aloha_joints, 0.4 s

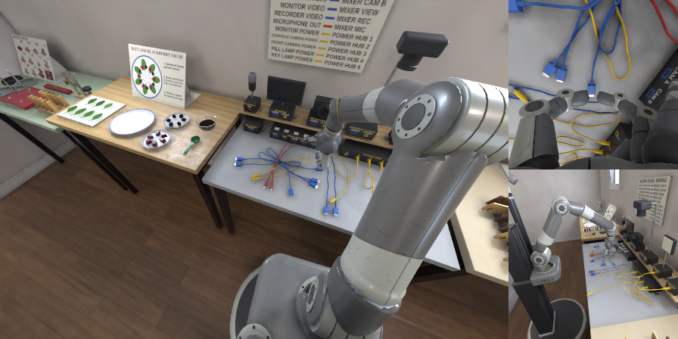R joints 9 28 16 100 -25 59 -20, 621 40 72, 5 2 -100, 96 26 5, 12, tips 0 -19 157, 30 125 157, 0 16 160, -30 125 157. Torso joints 658. Base. Head 16 52. Camera 12 177 700, 59 17 -79, 28 -96 0
[0.161, 0.480, 0.287, 1.745, -0.429, 1.036, -0.356, 0.08, 0.000, -0.019, 0.157, 0.030, 0.125, 0.157, 0.000, 0.016, 0.160, -0.030, 0.125, 0.157, 0.658, 0.000, 0.000, 0.000, 0.281, 0.906]

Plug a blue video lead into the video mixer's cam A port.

[0.150, 0.526, 0.276, 1.771, -0.422, 0.953, -0.314, 0.08, 0.000, -0.019, 0.157, 0.030, 0.124, 0.157, 0.000, 0.016, 0.160, -0.030, 0.124, 0.156, 0.658, 0.000, 0.000, 0.000, 0.282, 0.906]
